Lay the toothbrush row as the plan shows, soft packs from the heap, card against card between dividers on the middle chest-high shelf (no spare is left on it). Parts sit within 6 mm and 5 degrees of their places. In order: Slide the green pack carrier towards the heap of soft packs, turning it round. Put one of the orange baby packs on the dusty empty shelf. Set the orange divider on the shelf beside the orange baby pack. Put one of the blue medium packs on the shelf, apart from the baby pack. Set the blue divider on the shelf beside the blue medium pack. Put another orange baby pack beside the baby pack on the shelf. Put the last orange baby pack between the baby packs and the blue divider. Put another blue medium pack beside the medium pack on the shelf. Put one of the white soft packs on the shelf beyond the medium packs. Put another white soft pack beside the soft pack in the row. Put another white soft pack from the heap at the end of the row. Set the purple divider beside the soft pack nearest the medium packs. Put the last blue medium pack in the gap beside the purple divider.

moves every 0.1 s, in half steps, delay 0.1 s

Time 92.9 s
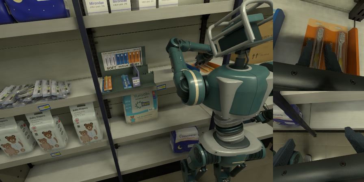C529 R698704467474577559592500540110e697638365 L616609540486571569598500520026e553554481

L462442488
L433444479
L413458474
L402470471
L400478471498500498500e403492457
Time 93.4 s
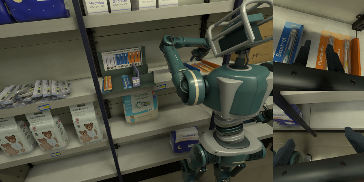C529 R698704467474577559592500540110e697638365 L603596536486571569598500519034e539548476

L400482471
L400484469
L400484469498498500500
L400484471
L400484471e418522435
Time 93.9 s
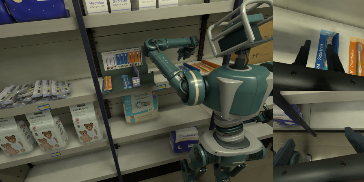C529 R698704467474577559592500540110e697638365 L575590527487572568598499520034e512549462

L398484469498500500500e422528428
L398484469
L400486469
L400484469498498502500
L400484469
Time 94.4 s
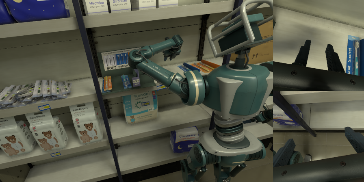C529 R698704467474577559592500540110e697638365 L547586519487573567598499519034e491559443

L400484471498500500500
L398484471
L398484469498500500500
L400484469
L400484469498498500500
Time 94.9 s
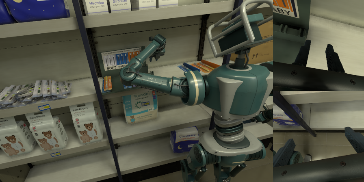C529 R698704467474577559592500540110e697638365 L519582510487574566598499519034e480575425

L400488471
L400492471498500500500
L400496469498500500500
L400498469
L398502469498498500500
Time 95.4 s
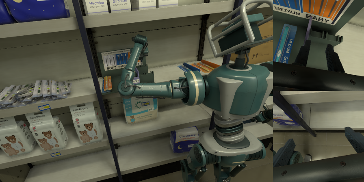C529 R698704467474577559592500540110e697638365 L489579501488575565598499519034e477590412

L400506471
Re500500500 L402512471498500500500e500528486
L402516471
L404520472498500502500
L413524474
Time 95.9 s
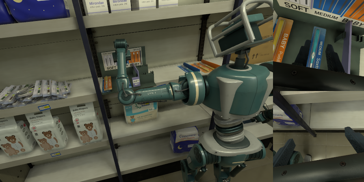C529 R698704467474577559592500540110e697638365 L464581493488576564598499519034e477596409

L431518478
L452512485
L475506493
hold
hold
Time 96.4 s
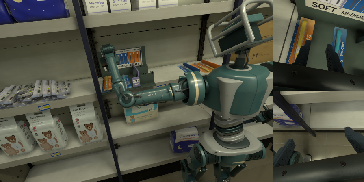C529 R698704467474577559592500540110e697638365 L447585488488576564598500519034e478598407

hold
hold
L498504500492500497500
L494508501483500496500
L492512503477500496500
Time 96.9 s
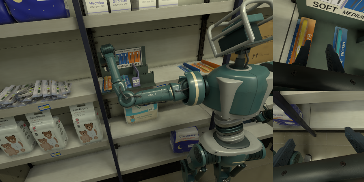C529 R698704467474577559592500540110e697638365 L447586488488578562598500520034e477597407

L490516501471500495500
L488518499469500493500
L486520500467502494497
L484520500465502494500
L480522498465500494500
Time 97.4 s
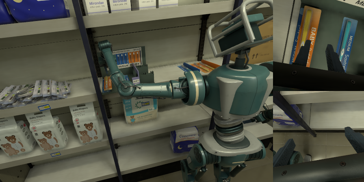C529 R698704467474577559592500540110e697638365 L444590488493592539598499519031e477586416

L467530496467500496500e511452543
L459538495471500495500e513460547
L467542494479500496500
L482548498488500499497
L490540499496500500497
